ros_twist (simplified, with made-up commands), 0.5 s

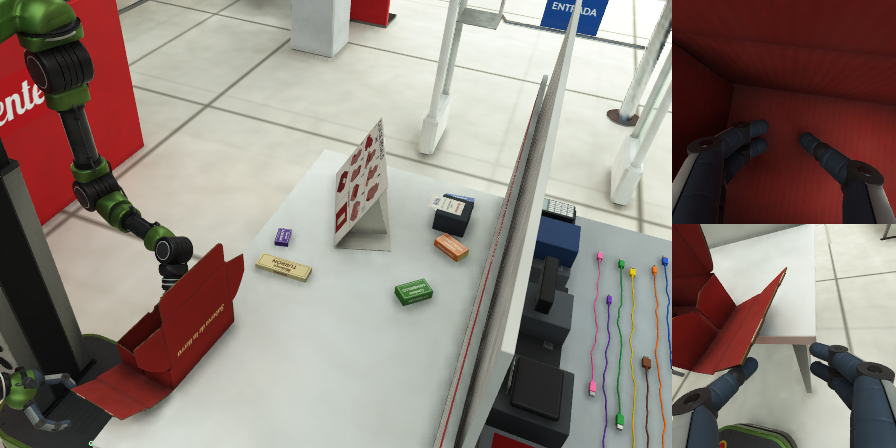R 383 -283 50, 77 25 -59, 21 -97 -14, 56, tips 0 -37 145, 12 36 146, -12 36 147. L 503 61 22, 38 6 -92, -3 -100 -8, 33, tips 0 26 145, 12 -24 146, -12 -25 147. Base. Camera 1170 -736 1261, -26 72 -65, 92 38 6

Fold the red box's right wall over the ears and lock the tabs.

right_twist: {linear: {x: 0.058, y: 0.139, z: 0.117}, angular: {x: 0.27, y: 0.18, z: 0.18}}
right_gripper: {position: 0.056}
right_thumb: {thumb_x: 0.000, thumb_y: 0.000, thumb_z: 0.000}
right_index: {index_x: 0.000, index_y: 0.000, index_z: 0.000}
right_middle: {middle_x: 0.000, middle_y: 0.000, middle_z: 0.000}
left_twist: {linear: {x: 0.000, y: 0.000, z: 0.000}, angular: {x: 0.00, y: 0.00, z: 0.00}}
left_gripper: {position: 0.038}
left_thumb: {thumb_x: 0.000, thumb_y: 0.001, thumb_z: 0.002}
left_index: {index_x: 0.000, index_y: 0.000, index_z: 0.000}
left_middle: {middle_x: 0.000, middle_y: 0.000, middle_z: 0.000}
cmd_vel: {linear: {x: 0.000, y: 0.000}, angular: {z: 0.000}}
